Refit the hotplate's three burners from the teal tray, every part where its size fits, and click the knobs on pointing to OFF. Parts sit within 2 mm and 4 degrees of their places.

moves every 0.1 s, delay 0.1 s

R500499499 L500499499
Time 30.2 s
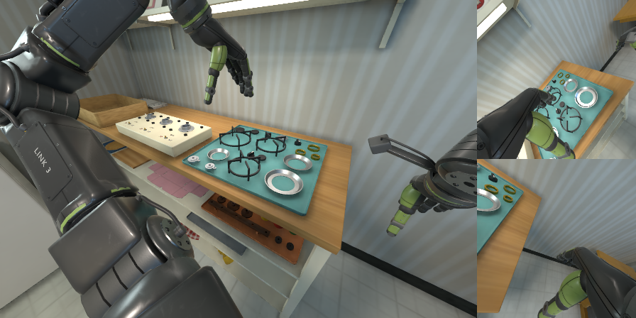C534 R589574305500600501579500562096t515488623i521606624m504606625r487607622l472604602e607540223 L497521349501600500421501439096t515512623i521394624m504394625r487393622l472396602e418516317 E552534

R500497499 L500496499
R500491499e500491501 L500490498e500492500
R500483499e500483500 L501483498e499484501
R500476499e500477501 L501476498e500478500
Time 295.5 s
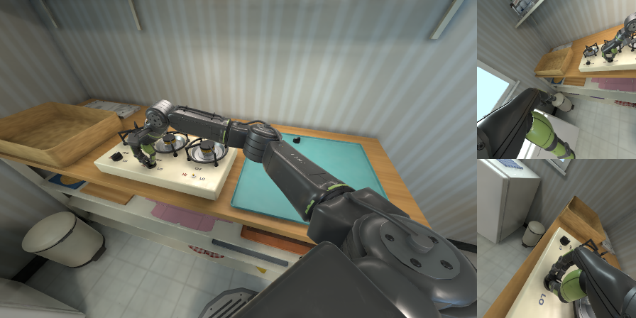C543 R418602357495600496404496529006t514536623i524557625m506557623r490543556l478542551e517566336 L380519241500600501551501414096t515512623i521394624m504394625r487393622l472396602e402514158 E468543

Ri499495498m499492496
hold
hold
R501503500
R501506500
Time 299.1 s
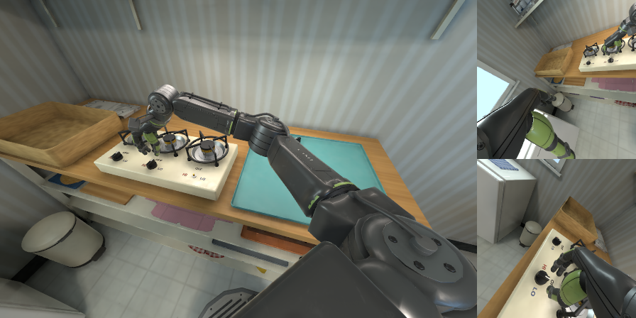C543 R426589360494600497405496532026t515526624i524567625m506567625r490541563l478540556e524561338 L380519241500600501551501414096t515512623i521394624m504394625r487393622l472396602e403514158 E468543

R560487522500507499500r500500502
R560491522500506499500r500500502l501500502e550497504
R560493523500506499500r500499501
R562494523500507499500r500499501
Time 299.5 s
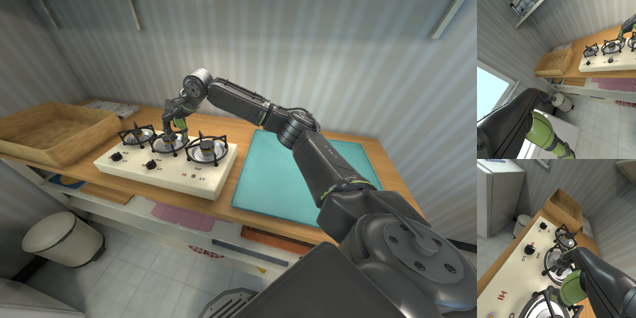C543 R450582369495600498409496541027t515526624i524568625m506567625r490541565l478540558e545559341 L380519241500600501551501414096t515512623i521394624m504394625r487393622l472396602e402513158 E468543

R561496522499507499500l500499501
R561497523500507499500
R561498523500507499500
R561499522500506499500
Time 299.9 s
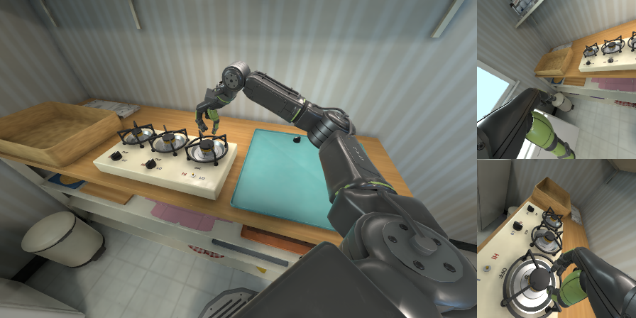C543 R477580379496600499414497551027t515526624i524568625m506567625r490540566l478539560e565559339 L380518241500600501551501414096t515512623i521394624m504394625r487393622l472396602e402513158 E468543

R561499523500506500500e538495486
R561500523500507499500e534496485
R561501522500507499500e530498485
R560504522500507499500
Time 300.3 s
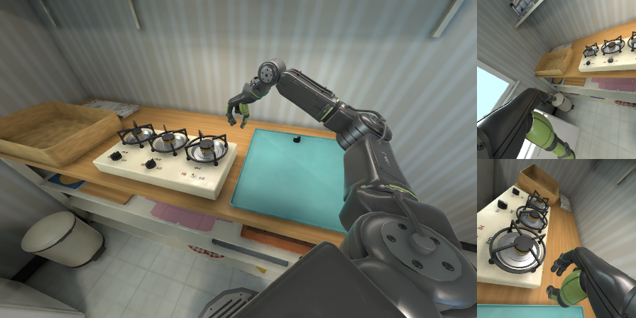C543 R504580389497600499419498559027t515526624i524568625m506567625r490540566l478539560e581558332 L380518241500600501551501414096t515512623i521394624m504394625r487393622l472396602e402513158 E468543

R561507523500507499500
R559508523500507499500
R558511522500507499500
R558514522501507499500
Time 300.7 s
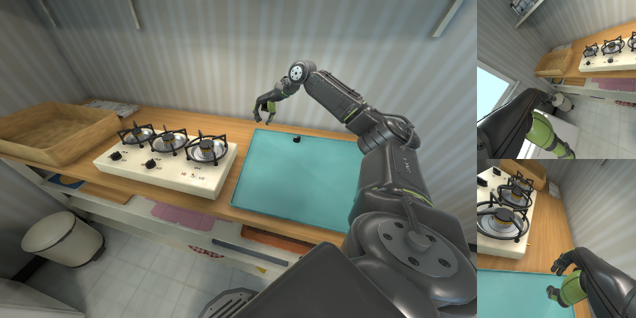C543 R530583399497600499426499567027t515526624i524568625m506567625r490540566l478539560e591558326 L380518241500600501551501414096t515512623i521394624m504394625r487393622l472396602e402513158 E468543

R557518522501506499500
R556522521500506499500
R554525521500507499500
R551527520500506499500
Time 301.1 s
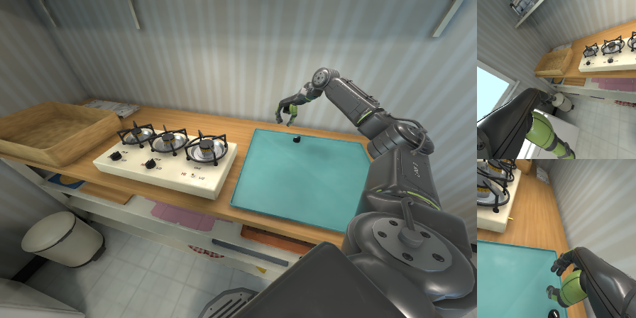C543 R556591409498600500433499574027t515526624i524568625m506567625r490540566l478539560e595559323 L380518241500600501551501414096t515512623i521394624m504394625r487393622l472396602e402513158 E468543

R543527516501505499500e495504505
R534525512501505499500e495503504
R521519508
R509512504
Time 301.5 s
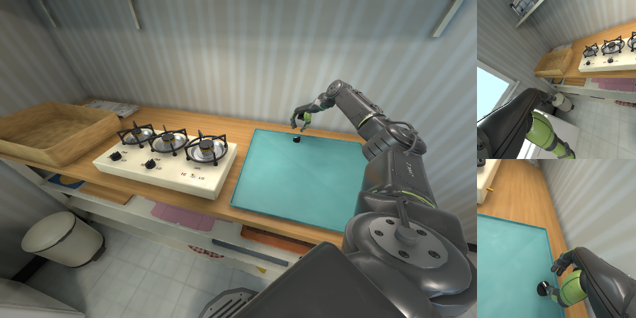C543 R575604416499600500440499580027t515526624i524568625m506567625r490540566l478539560e593561324 L380518241500600501551501414096t515512623i521394624m504394625r487393622l472396602e401513158 E468543

R503505501
hold
R499499499500501500500
hold
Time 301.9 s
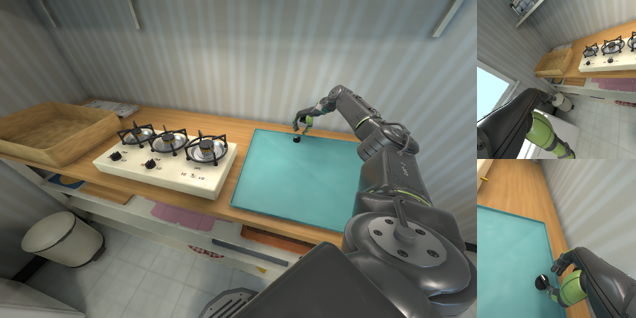C543 R578607417499600500440499580027t515526624i524568625m506567625r490540566l478539560e591562325 L380518241500600501551501414096t515512623i521394624m504394625r487393622l472396602e402513158 E468543

hold
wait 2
R498498499
R497498499
hold
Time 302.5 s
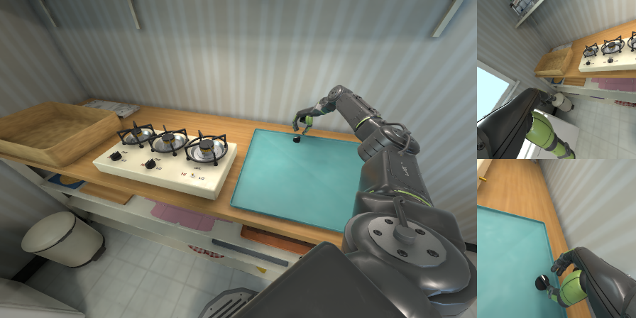C543 R578607417499600500441500581027t515526624i524568625m506567625r490540566l478539560e592562325 L380518241500600501551501414096t515512623i521394624m504394625r487393622l472396602e402513158 E468543

R499499499
hold
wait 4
R499499499500503499500
R499498499500507499500
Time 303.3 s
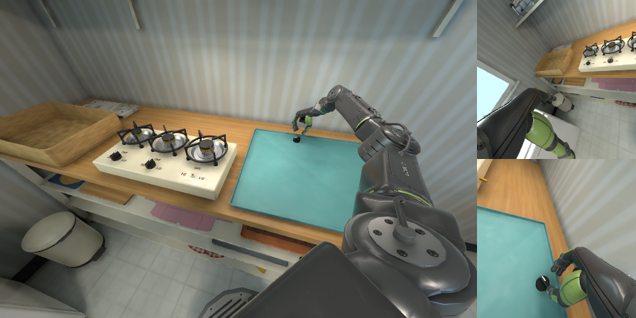C543 R577607417499600500441500581027t515526624i524568625m506567625r490540566l478539560e592562325 L380518241500600501551501414096t515512623i521394624m504394625r487393622l472396602e402513158 E468543

R499498499500513500500
R499497499501518500500
R499498499501518499500
R499498500500516499500
